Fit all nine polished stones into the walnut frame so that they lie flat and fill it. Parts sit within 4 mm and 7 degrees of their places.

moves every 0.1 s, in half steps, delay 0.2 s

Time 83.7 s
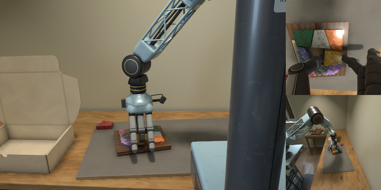C519 R492621482500600497509497400050t500462676i530609670m500535678r470607671e564470443

R500502494
R500500497
hold
hold
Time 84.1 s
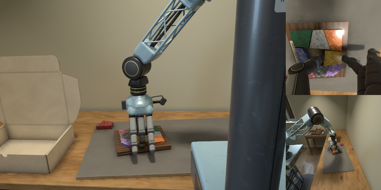C519 R492622481500600497509497400050t500462676i530609670m500535678r470607671e564470443

R500500500t500510498i500499500m500484497
Rt500503499i500499500m500495499
Rt500499500i500501500m500501500r500501500
R501496499i500499501
R501486499t500499500
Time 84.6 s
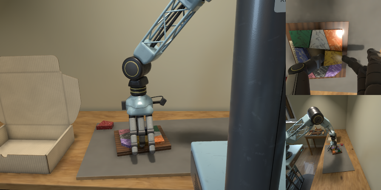C519 R492622481500600497509497400052t500461676i530607670m500536678r470607671e564470443

R500474500t500499500i500500501m500501500r500500501
R499464501t500497500i500504497m500503500r500502499
R499462504t500496500i500510493m500505500r500509493
R490474513499502499500i500511492r500512491
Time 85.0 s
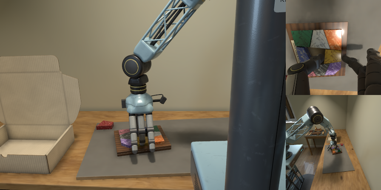C519 R492618481500600497509497400054t500460676i530608670m500537678r470608670e565467441

R478488526500506500500i500509493r500510493
R458496543500508500500i500505496
R444496560501510499500i500507494r500506495
R432498576501514499500i500507494r500507494
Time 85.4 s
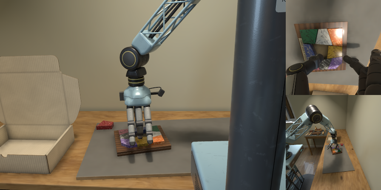C519 R489614485500600497506497400061t500457676i530617664m500541678r470617664e563469442

R425500583503516500500
R423502587503516500500r500503497
R422504586503516500500
R422508586504516501500r500502498
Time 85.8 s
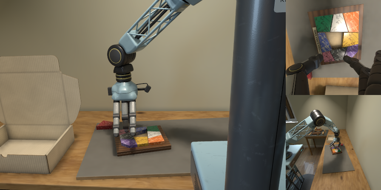C519 R475613501500600497496497400062t500457676i530624658m500541678r470624658e552482447

R425510583504516501500
R434508573504514501500
R443510564503512500500
R458508546503508500500
